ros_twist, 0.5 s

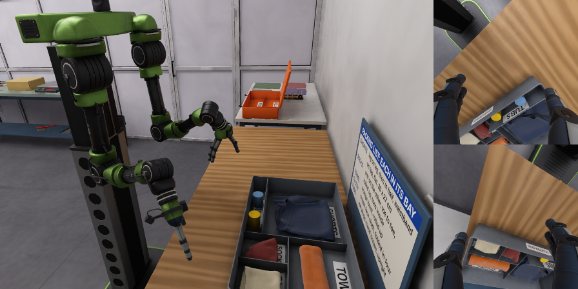R 421 -385 206, 18 10 -98, -51 86 0, 126, tips 0 -75 146, 12 74 147, -12 74 146. L 443 136 243, 0 0 -100, 70 71 0, 126, tips 0 75 146, 12 -75 147, -12 -74 147. Base. Camera 714 -1016 849, -23 88 -42, 97 24 -5

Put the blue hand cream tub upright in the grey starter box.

finished: true
